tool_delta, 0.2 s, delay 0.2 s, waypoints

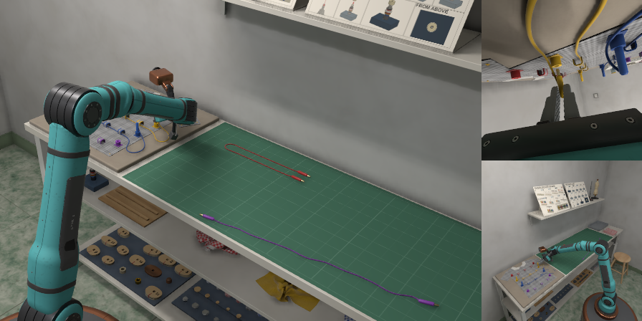R -278 971 1870, -53 42 73, -81 0 -58, 8. Base. Camera 1054, 2 53 85, 100 -4 0

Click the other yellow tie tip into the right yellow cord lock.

R507501501500501500492 B500500500
